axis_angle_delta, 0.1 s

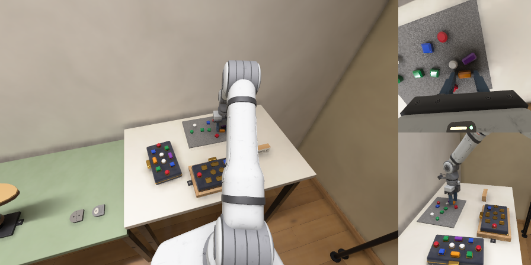R 636 -258 28, 1 -1 -100, -31 -95 0, 42. Base. Camera -1 122 778, 64 -24 -73, -35 -94 0

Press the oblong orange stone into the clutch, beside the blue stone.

position: -0.1 0.0 -0.3
base: 0.0 0.0 0.0
